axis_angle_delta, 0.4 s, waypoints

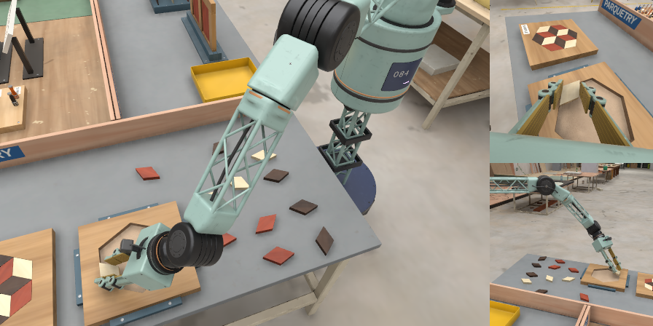R 454 -1061 69, -35 -62 -70, -87 49 0, 46. Base. Camera 892 -891 928, -60 25 -76, 34 94 5

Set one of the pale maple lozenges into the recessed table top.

position: 0.1 -0.1 -1.1; rotation: -0.33 -0.66 0.68 0.3; gripper: 3.6
base: 0.0 0.0 0.0
